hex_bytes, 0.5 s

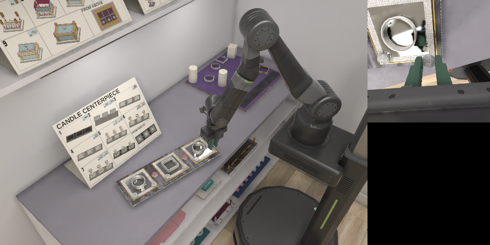R 121 1046 970, 0 100 0, 81 0 59, 20. Base. Camera 1107, 0 68 73, 100 1 0

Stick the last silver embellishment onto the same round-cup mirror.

8037FD910800800800E8A800800800
